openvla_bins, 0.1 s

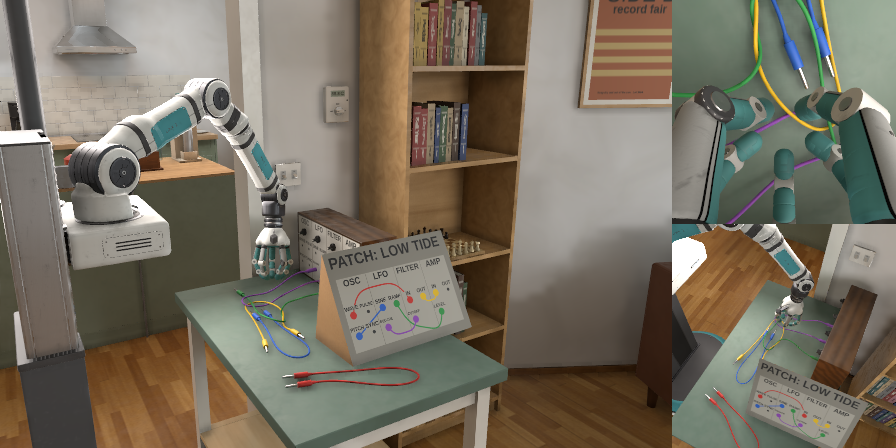R -200 160 1768, -2 100 1, -69 -2 72, 37, tips 0 -26 146, 26 -8 146, 16 22 146, -16 22 147, -26 -9 146. Base. Camera 735, -1 -96 -27

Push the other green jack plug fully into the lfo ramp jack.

125 128 129 130 140 136 60 128 128 128 128 128 128 128 128 128 128 128 128 128 128 128 128 128 128
